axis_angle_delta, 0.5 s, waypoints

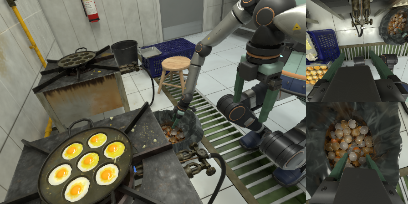R 410 -372 164, 39 -15 -91, -38 -93 0, 57. L 393 152 671, 0 0 -100, 0 -100 0, 80. Camera 715 425 987, -19 -78 -59, -94 32 -13

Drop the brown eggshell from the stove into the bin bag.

right position: -1.1 0.5 9.4; rotation: 0.80 0.27 0.54 0.3; gripper: 8.0
left position: 0.0 0.0 0.0
